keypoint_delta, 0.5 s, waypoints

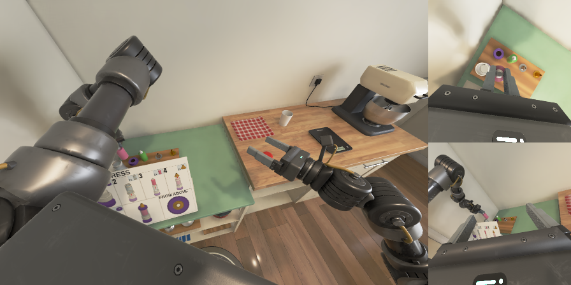R 145 328 287, -71 7 70, 68 33 66, 110. L -467 515 447, -24 89 38, 85 0 53, 18. Camera 1616, 0 74 67, 100 0 0

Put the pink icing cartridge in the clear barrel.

R500500500500500501500500501 L469511476469497493489497491
